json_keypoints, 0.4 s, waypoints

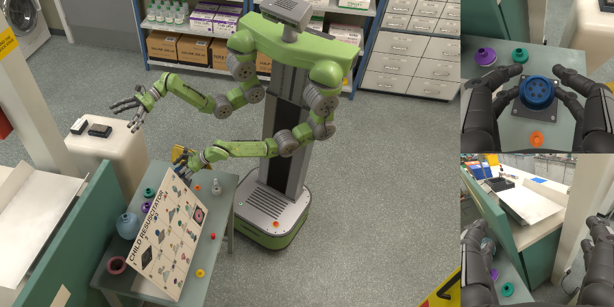R 587 -443 368, 93 -24 -28, -25 -97 0, 126, tips 18 -74 147, 18 74 147, -18 74 147, -18 -74 147. L 530 -229 128, 41 -69 -60, -86 -51 0, 39, tips 18 27 146, 18 -27 147, -18 -31 147, -18 32 147. Base. Camera 1248 571 1392, -55 -39 -74, -58 81 0
{"right": {"points": [475.8, -414.2, 401.0, 605.7, -372.3, 367.8, 569.3, -513.7, 367.6], "thumb": [18.4, -73.9, 146.6], "index": [18.4, 73.7, 146.7], "middle": [-18.4, 73.7, 146.7], "ring": [-18.4, -73.8, 146.7]}, "left": {"points": [481.6, -146.8, 200.5, 505.0, -244.0, 128.0, 555.4, -214.2, 128.0], "thumb": [18.4, 27.3, 146.5], "index": [18.4, -27.3, 146.8], "middle": [-18.4, -31.5, 147.0], "ring": [-18.4, 31.7, 147.0]}, "base": [0.0, 0.0, 0.000]}

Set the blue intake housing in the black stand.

{"right": {"points": [475.3, -413.9, 401.3, 605.2, -371.8, 368.2, 568.9, -513.3, 368.0], "thumb": [18.4, -73.8, 146.7], "index": [18.4, 73.6, 146.7], "middle": [-18.4, 73.6, 146.7], "ring": [-18.4, -73.6, 146.7]}, "left": {"points": [492.0, -159.4, 157.5, 512.3, -257.6, 85.4, 563.7, -229.5, 85.4], "thumb": [18.4, 27.5, 146.9], "index": [18.4, -27.6, 146.9], "middle": [-18.4, -4.9, 138.9], "ring": [-18.4, 4.2, 138.4]}, "base": [-0.2, 0.0, 0.000]}
